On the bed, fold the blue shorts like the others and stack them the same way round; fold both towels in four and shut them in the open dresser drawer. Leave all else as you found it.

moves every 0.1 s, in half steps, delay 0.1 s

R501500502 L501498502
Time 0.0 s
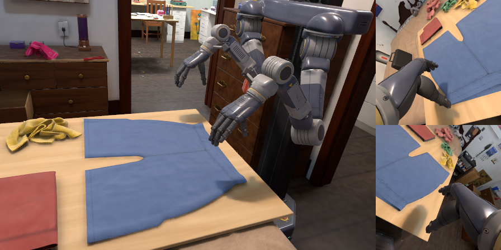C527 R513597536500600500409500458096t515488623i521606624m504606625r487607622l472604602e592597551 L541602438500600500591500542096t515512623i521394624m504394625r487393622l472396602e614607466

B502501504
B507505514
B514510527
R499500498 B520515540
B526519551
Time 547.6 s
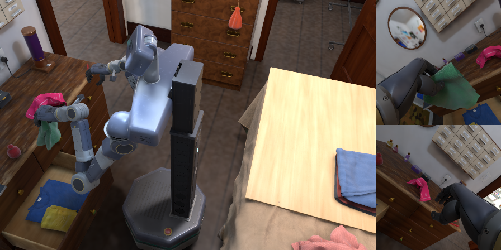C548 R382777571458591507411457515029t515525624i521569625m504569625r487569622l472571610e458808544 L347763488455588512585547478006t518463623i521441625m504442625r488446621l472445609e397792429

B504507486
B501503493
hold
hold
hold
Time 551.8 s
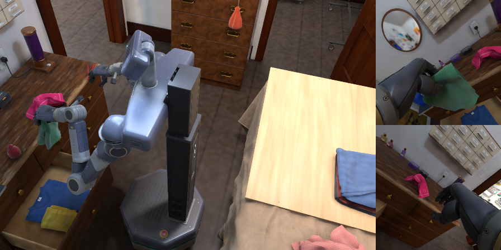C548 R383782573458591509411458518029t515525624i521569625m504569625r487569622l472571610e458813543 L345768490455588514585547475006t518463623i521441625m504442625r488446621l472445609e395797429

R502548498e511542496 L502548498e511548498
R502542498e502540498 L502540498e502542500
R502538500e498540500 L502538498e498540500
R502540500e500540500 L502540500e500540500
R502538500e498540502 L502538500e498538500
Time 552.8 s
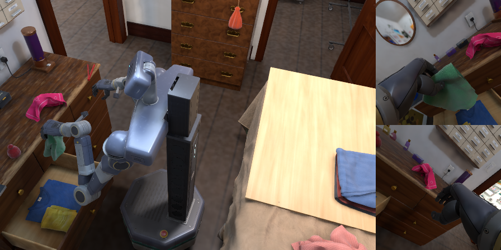C548 R383807573458590509411457518029t515525624i521569625m504569625r487569622l472571610e460838542 L345794490455588514585547475006t519463623i521441625m504442625r488446621l472445609e396824429

R502536498e496540501 L500536498e496538501
R502536498e495540503 L500536500e496538501
R502538500e498540502 L502538500e498540502
R502540500e498540500 L502538500e500540500
R502536500e496540501 L502536498e498538500
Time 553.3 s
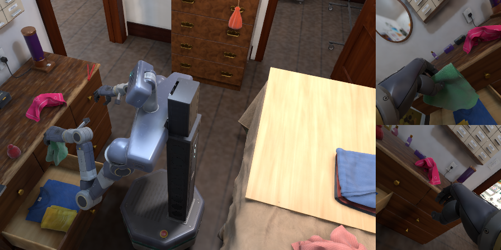C548 R383818573458591509411457518029t515525624i521569625m504569625r487569622l472571610e460850542 L345804490455588514585547475006t518463623i521441625m504442625r488446621l472445609e396835429

R500530500e485538505 L502530498e489532502
R500518500e483528504 L502520500e487522501
R502508498e491512502 Le494510501
hold
hold
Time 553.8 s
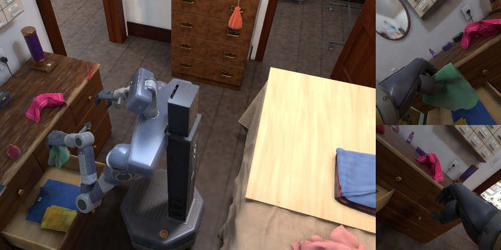C548 R383824573458590509411457518029t515525624i521569625m504569625r487569622l472571610e457855543 L345810490455588514585547475006t518463623i521441625m504442625r488446621l472445609e394840430

hold
hold
hold
hold
L497520495
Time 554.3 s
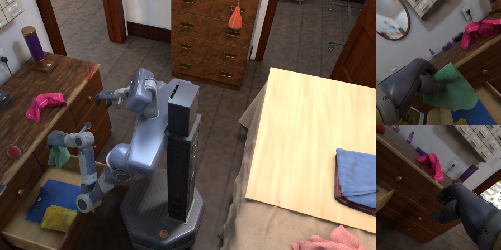C548 R383824573458591509411458518029t515525624i521569625m504569625r487569622l472571610e458855543 L345810490455588514585547475006t518463623i521441625m504442625r488446621l472445609e394840430

L492540490
L490548488
L488550487502500502500
L488552489
L488554491500500502500
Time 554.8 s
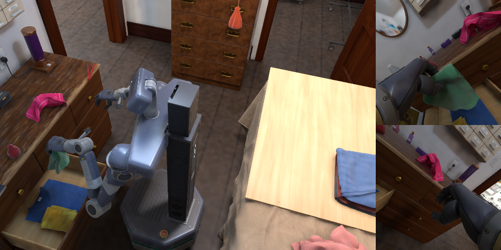C548 R383824573458591509411458518029t515525624i521569625m504569625r487569622l472571610e458855543 L342822488455588514584548475006t518463623i521441625m504442625r488446621l472445609e411849427

L486556491500498502500
L484558490
L483560492500500502500
L483560494
L482562496502500502500
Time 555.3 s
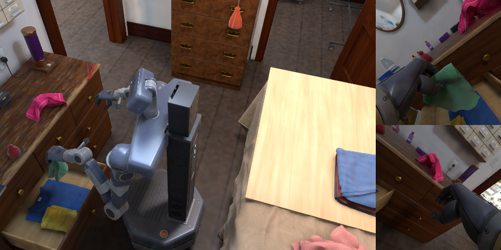C548 R383824573458591509411457518029t515525624i521569625m504569625r487569622l472571610e458855543 L337838486453587514584549475006t518463623i521441625m504442625r488446621l472445609e430855431

L480564496
L480566498500498502500
L479566502
L478568506502500502500
L476570505
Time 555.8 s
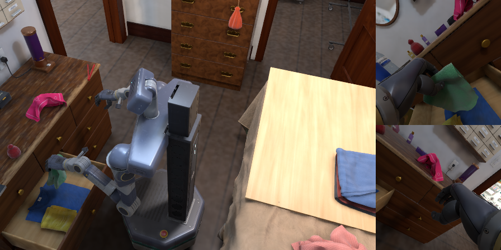C548 R383824573458591509411457518029t515525624i521569625m504569625r487569622l472571610e458855543 L331857486452587514583550476006t518463623i521441625m504442625r488446621l472445609e440856436

L474572507
L474572509500500502500
L472564508e477498485
L472558508502500502500e467496481
L468550507
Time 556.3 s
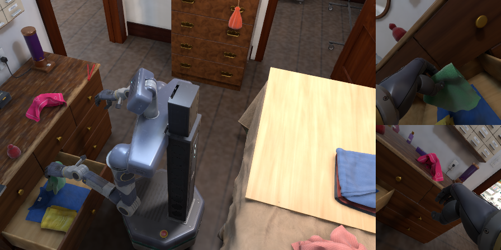C548 R383824573458591509411457518029t515525624i521569625m504569625r487569622l472571610e458855543 L324876488451586514583551476006t519463623i521441625m504442625r488446621l472445609e436856433

L465542511
L469536510
L478534508
L491532502497500493500
L500530498496500489500
